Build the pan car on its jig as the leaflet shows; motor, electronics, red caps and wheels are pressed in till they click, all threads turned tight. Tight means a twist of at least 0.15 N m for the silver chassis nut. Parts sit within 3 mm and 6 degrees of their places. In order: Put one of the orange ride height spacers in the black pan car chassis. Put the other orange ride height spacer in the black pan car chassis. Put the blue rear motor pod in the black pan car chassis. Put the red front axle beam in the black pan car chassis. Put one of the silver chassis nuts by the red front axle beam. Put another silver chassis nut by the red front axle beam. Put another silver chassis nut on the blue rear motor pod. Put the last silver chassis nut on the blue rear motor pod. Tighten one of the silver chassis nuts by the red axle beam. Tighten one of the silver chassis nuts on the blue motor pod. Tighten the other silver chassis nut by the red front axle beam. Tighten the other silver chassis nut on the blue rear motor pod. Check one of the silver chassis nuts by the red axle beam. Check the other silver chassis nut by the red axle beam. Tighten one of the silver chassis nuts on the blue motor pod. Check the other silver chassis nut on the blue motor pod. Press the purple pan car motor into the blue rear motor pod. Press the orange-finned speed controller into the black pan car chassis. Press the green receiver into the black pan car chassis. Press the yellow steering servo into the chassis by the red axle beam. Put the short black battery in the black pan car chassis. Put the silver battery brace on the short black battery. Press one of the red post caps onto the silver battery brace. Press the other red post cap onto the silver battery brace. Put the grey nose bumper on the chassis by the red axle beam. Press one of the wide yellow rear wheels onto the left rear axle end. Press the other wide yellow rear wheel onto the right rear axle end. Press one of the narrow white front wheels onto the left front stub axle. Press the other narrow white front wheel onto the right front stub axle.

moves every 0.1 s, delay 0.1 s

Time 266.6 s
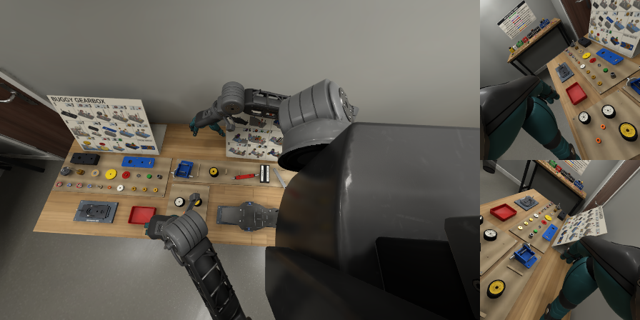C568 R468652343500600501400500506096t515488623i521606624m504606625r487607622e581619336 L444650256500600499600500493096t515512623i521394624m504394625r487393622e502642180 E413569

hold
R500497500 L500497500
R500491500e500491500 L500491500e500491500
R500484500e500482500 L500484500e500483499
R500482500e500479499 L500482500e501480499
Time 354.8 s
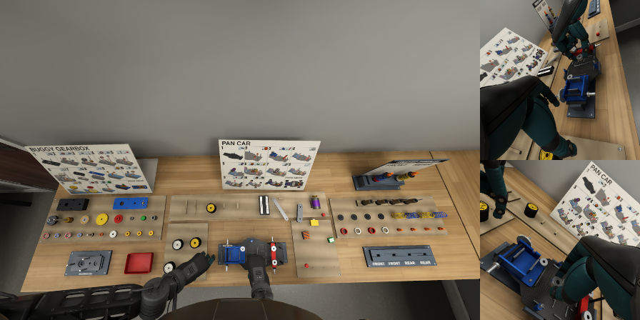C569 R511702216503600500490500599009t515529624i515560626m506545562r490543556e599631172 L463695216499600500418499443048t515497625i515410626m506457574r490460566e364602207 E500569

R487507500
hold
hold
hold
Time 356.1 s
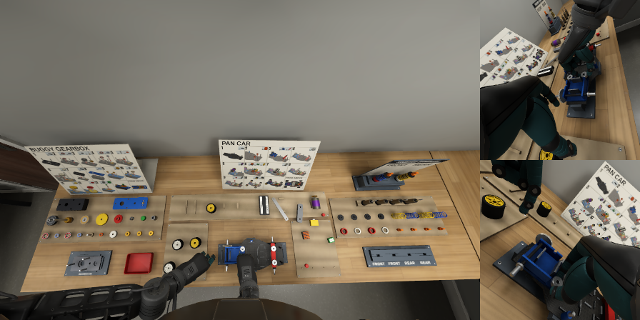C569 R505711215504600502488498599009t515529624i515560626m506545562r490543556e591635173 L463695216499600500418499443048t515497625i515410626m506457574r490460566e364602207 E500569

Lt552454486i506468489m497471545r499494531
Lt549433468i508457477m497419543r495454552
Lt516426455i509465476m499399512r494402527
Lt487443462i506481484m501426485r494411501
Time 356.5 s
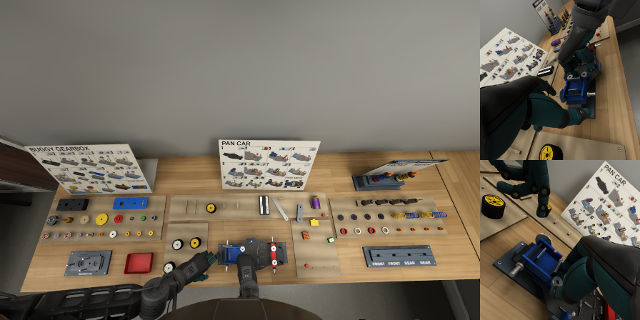C569 R505711215504600502488498599008t515529624i515560626m506545562r490543556e591635173 L463695216499600500418499443036t560466619i519384618m504444610r488459589e364602207 E500569

Lt480468479i504493493
Lt491491494i500502502m500494495r499488491
Lt497506506i494523519m499522513r500506504
Lt495521513i490555530m499569514r502545517
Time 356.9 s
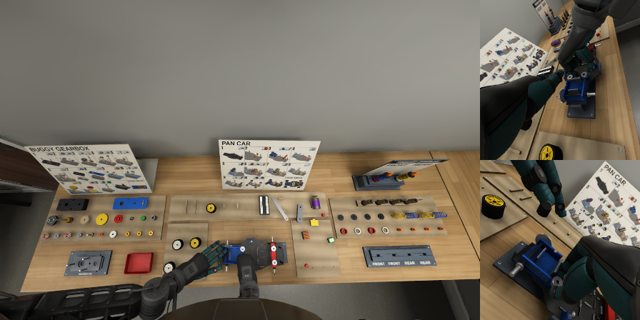C569 R505711215504600502488498599008t515529624i515560626m506545562r490543556e591635173 L463695216499600500418499443027t559397574i526358598m504353608r483362604e364602207 E500569

Lt484534512i493580522m501595480r505586496
Lt472543502i498569507m503573454r506583459
Lt471538494i501539497m502531457r505547451
Lt481523494
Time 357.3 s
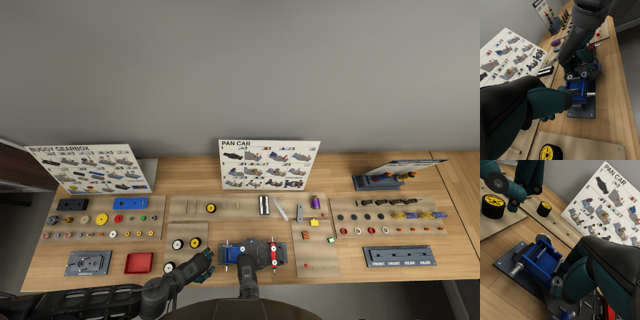C569 R505711215504600502488498599008t515529624i515560626m506545562r490543556e591635173 L463695216499600500418499443000t547424588i517426629m505442607r487434613e364602207 E500569

Lt491509497i500506498m500501494
Lt496503498i500506498m500500497r500500495
Rt500505499i501494498 Lt497503498i500503499m500500498r500499495
Rt500499500i500499500 Lt498502499i500502500
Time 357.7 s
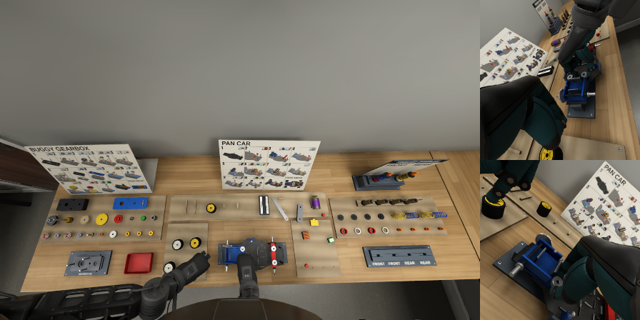C569 R505711215504600502488498599008t515529624i515560626m506545562r490543556e591635173 L463695216499600500418499443000t523454582i517453624m506456575r490461570e364602207 E500569

Rt500498500i500502500 Lt499501499i500499501
Rt500496500i500504500
Rt500492500i499511499m500500502r500499502
Rt500495500m500499507r500499505
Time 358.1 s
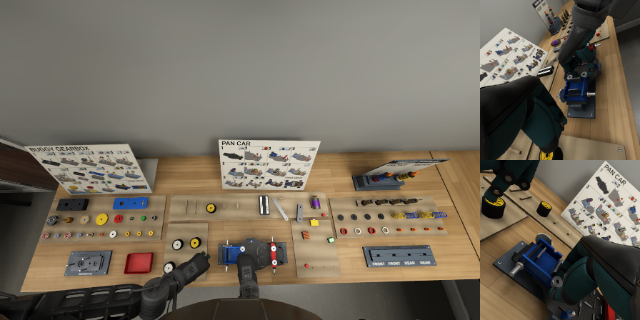C569 R505711215504600502488498599012t515527624i515563626m506545562r490543556e591635173 L463695216499600500418499443000t521456580i518453624m506456574r490460566e364602207 E500569

Rt500499500i500505499m500499505r500499505
Rt500502500i500499500m500500506r500499506
R500497500m500501504r500499505
R500492499m500500505r500499504
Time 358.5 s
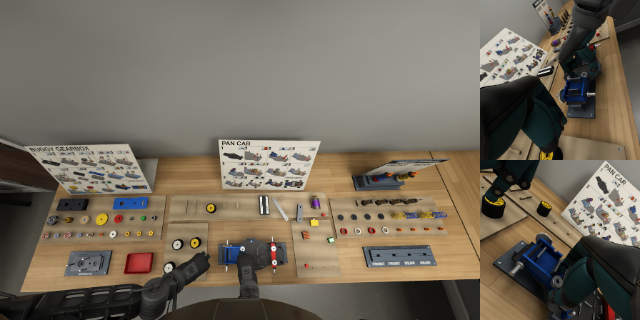C569 R505711215504600502488498599020t515523624i515571625m506544568r490541562e591635173 L463695216499600500418499443000t521456580i518453624m506456574r490460566e364602207 E500569

R500487498m500499504
R500484499
R499487500
R500493500
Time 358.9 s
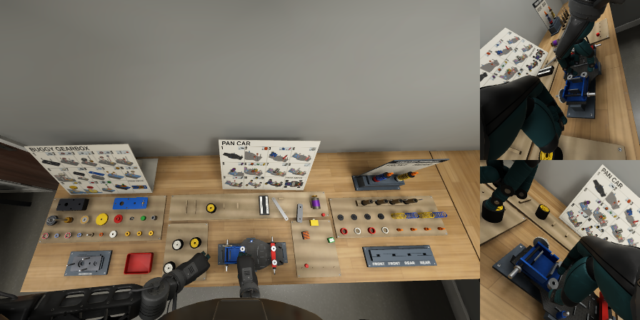C569 R505707215504600502488498599018t515524624i515570626m506543574r490540566e592634171 L463695216499600500418499443000t521456580i518453624m506456574r490460566e364602207 E500569

hold
R500500500
hold
Rt504502500i500503500m500500501
Rt528516497i500521499m499501514r500499507
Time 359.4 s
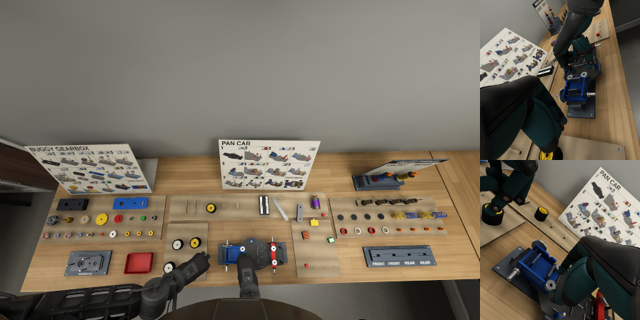C569 R505705215504600502488498599018t515524624i515570626m507543574r490540566e592634171 L463695216499600500418499443000t521456580i518453624m506456574r490460566e364602207 E500569

Rt547535485i503548491m497530546r499508533
Rt545552468i506558480m495582543r495549553
Rt519559457i508547475m499600512r494593531
Rt492548462i509523484m501573484r494590498
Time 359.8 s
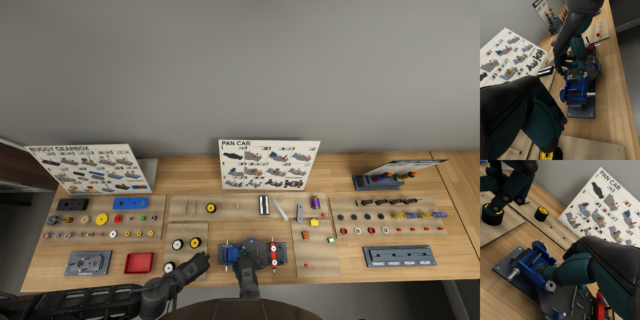C569 R505705215504600502488498599025t563556610i517617618m503575622r489551604e592634171 L463695216499600500418499443000t521456580i518453624m506456574r490460566e364602207 E500569

Rt489525480i506508493
Rt494506496i502498502m501507495
Rt500491507i495479516m500480512r500495504
Rt493478514i491448526m499432516r502457518
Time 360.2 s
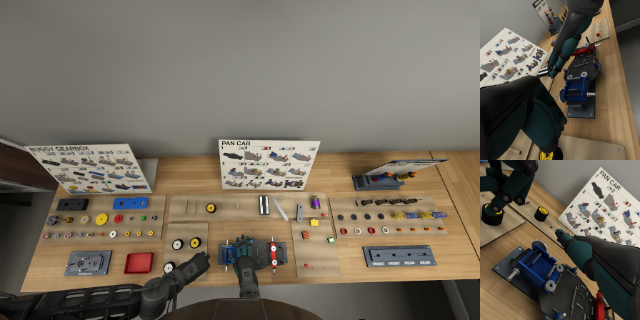C569 R505705215504600502488498599027t561602574i526639602m504648607r483639603e592634171 L463695216499600500418499443000t521456580i518453624m506456574r490460566e364602207 E500569

Rt482466512i492423519m501404483r505413500
Rt469458501i498430505m502425455r506415461
Rt471465495i501461497m503467456r505451447
Rt480477492i501485497m501494479
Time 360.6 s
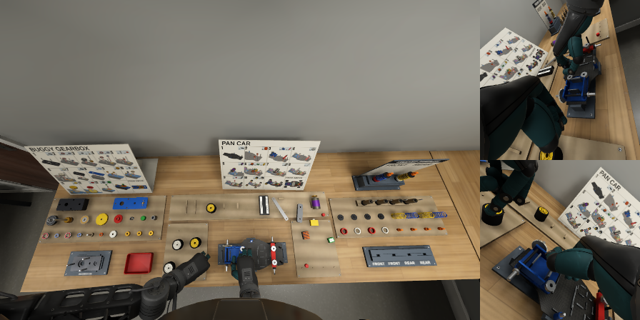C569 R505705215504600502488498599000t547575589i516574629m504559609r486568614e592634171 L463695216499600500418499443000t521456580i518453624m506456574r490460566e364602207 E500569

Rt492491497m500499493
Rt496498497m500500497r500500497
R502500500500495500500t499499498e507500507
R505499500500488500500t499499498i500499500e518498513
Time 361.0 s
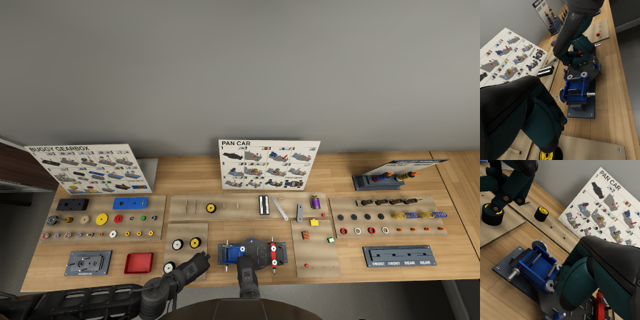C569 R505705215504600502488498599000t523545583i517548625m506544575r490541567e592634171 L463695216499600500418499443000t521456580i518453624m506456574r490460566e364602207 E500569

R509498500500479500500t498499498e528494520
R511498500500472500500
R513498500500467500500
R513497501499465501500i500501500
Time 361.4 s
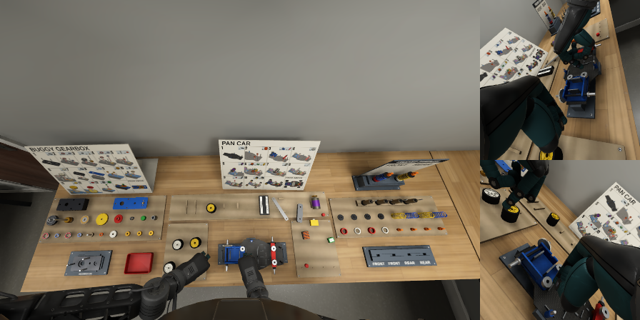C569 R508706214503600503467499594000t522544580i517547624m506544574r490541566e603634178 L464697215499600500418499443000t521456580i518453624m506456574r490460566e365604206 E500569

R513497500499465501500
R513497500500465501500
R514497500500464500500i500502501
R514498501499464500500i500502501e523482548
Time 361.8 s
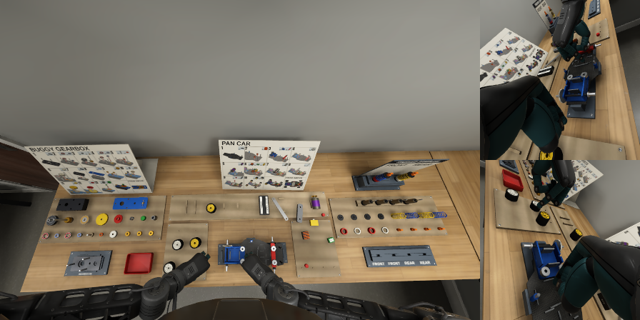C569 R514705214502600502426500567000t521544580i518545624m506544574r490541566e618627192 L464697215499600500418499443000t521456580i518453624m506456574r490460566e365604205 E500569

R513498501499465500500e517483551 L505500501500496500500
R513498500499465500500i499501500 L514500500500490500500
R514497499499465500500 L526500499500484500500
R514498500499464500500 L535500499500478500500e528543487
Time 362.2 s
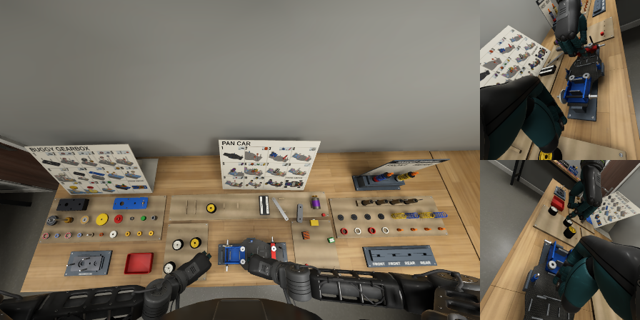C569 R520702216501600502401501516000t521544580i518547624m506544574r490541566e625618213 L465695216499600500421499438000t521456580i518453624m506456574r490460566e366605206 E500569

R514498500499464500500 L540500499500473500500e538549482
R513498500500464499500i500502501 L543499499500471500500
R514498499500464499500 L544500499500470500500
R515499500499464499500e481483551 L544500499500470501500
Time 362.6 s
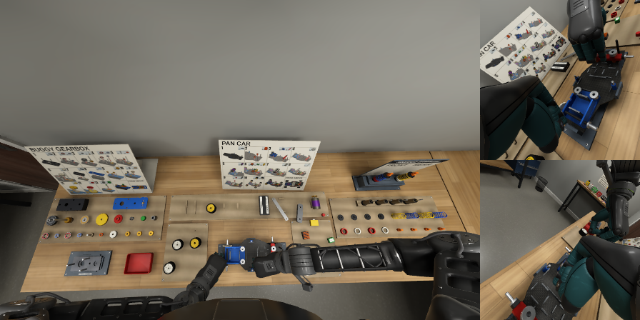C569 R525700217500600501406500467000t521544580i518546624m506544574r490541566e624610235 L481695216500600500449500414000t521456580i518453624m506456574r490460566e380624198 E500569

R515498501499464499500e483489535 L541506499500472501500
R513498500500464499500e484496525 L535516499500477500500
R511497499500464500500e484500519 L523522499500484500500
R511497500500464500500e484503516 L511523500500492500500
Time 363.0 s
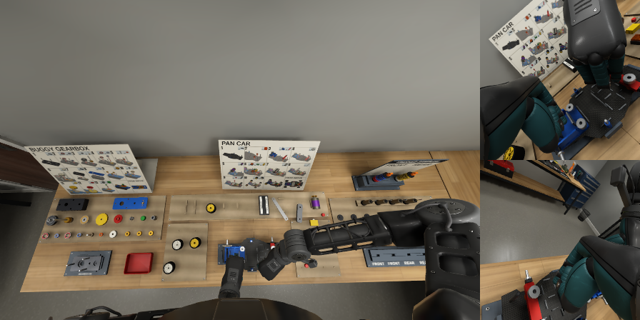C569 R531701216500600501429500429000t521544580i518547624m506544574r490541566e619607250 L498699214499600500483499401000t521456580i518453624m506456574r490460566e406641185 E500569

R512497500500465500500 L503517500
R512499500500467499500 L499509500
R509505501500474499500
R505515500500485499500
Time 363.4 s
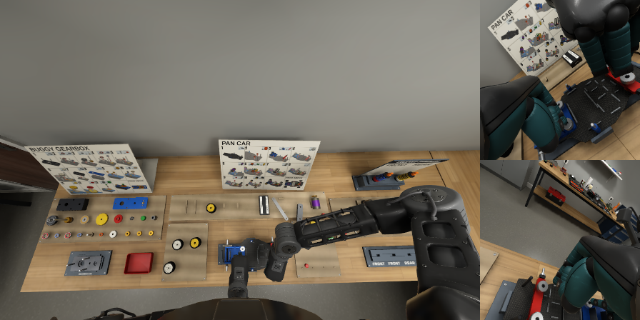C569 R535698217500600500478500402000t521544580i518547624m506544574r490541566e611605259 L501705215499600500494500400000t521456580i518453624m506456574r490460566e410641185 E500569

R502517500500494500500e493511498
Re499508495
R500502500
hold
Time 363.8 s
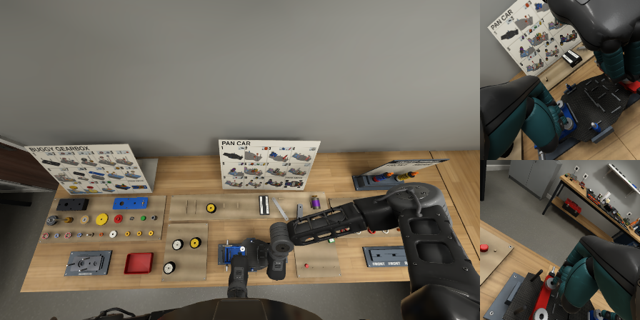C569 R537703217500600500492500400000t521544580i518547624m506544574r490541566e607608260 L501705215499600500493500400000t521456580i518453624m506456574r490460566e410641185 E500569

hold
R501508497501500499500 L500508502
R501515496501501498500 L501514504
R500512497 L500511503
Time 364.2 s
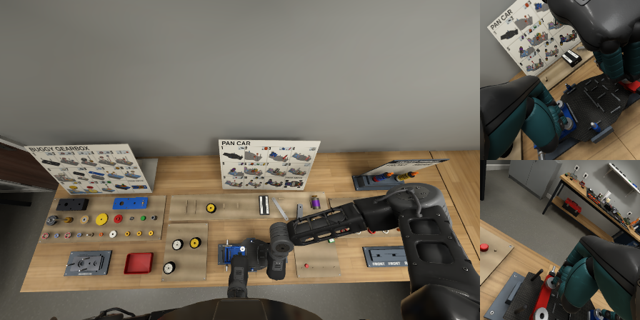C569 R537704217501600501492501400000t521544580i518547624m506544574r490541566e607609260 L501706215499600499493499400000t521456580i518453624m506456574r490460566e410641185 E500569

R501509502501504500500 L500509499499505500500i499495502
R501509504501524500500i499505502 L501509498499525500500i499493503e480498523
R500509504501547500500i498506502 L502509497499547500500i498491503e465495543
R500509505502559500500i498510503 L502509498500559501500i499493503e462491555
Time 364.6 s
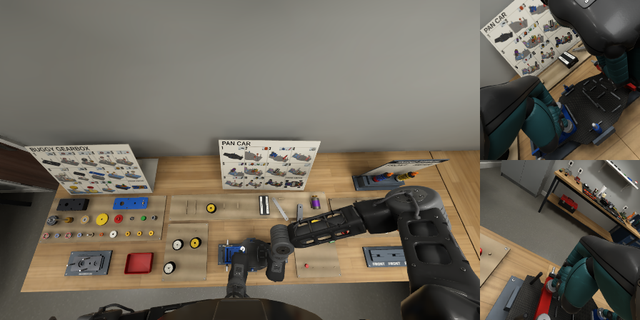C569 R538707214502600500479501402000t521543580i519541622m506544574r490541566e610611256 L502709215500600500480500402000t521456580i518459622m506456574r490460566e408642188 E500569

R501508506502560501500i497511504 L502509497500560501500e469488560
R502508505501553501500i497512504 L500509497500553500500i498491503e480488558
R503508504500544501500i497513504 L498508495500544500500e490489554
R502509503501539500500i497513504 L497508495500540501500i498487505
